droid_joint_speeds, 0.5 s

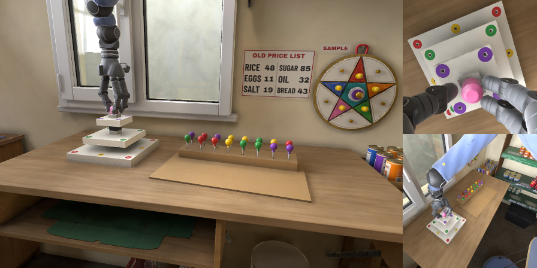R joints 122 10 -133 99 -49 26 -67, 774 4 1032, -1 0 -100, -44 -90 0, 31, tips 0 -28 176, 15 26 178, -15 26 178. Torso joints 741. Base. Camera -104 -498 1196, 95 17 -26, 19 -98 2

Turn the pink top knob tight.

[0.16, -0.15, -0.28, 0.05, 0.37, 0.08, -1.76, 0.80, 0.000, 0.000, 0.000, 0.000, 0.000, 0.000, 0.000, 0.000, 0.000, 0.000, 0.000, 0.000, 0.000]
